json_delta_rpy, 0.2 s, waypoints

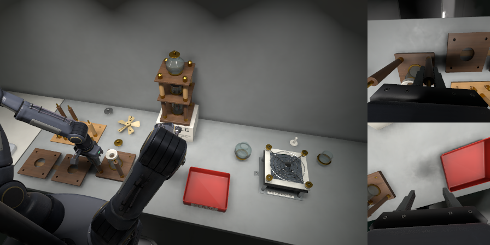R 382 -278 981, 1 0 -100, -23 -97 0, 72. L 355 78 922, 0 0 -100, 12 99 0, 21. Base. Camera -119 -472 1887, 63 15 -77, 21 -98 -2

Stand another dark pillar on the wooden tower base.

{"right": {"position": {"x": 0.1, "y": 0.0, "z": -0.1}}, "left": {"position": {"x": 0.0, "y": 0.7, "z": -1.5}, "rotation": {"roll": 0.0, "pitch": 0.1, "yaw": -22.4}, "grip": 0.28}, "base": {"forward": 0.0, "left": -0.1, "turn_left": 0.0}}
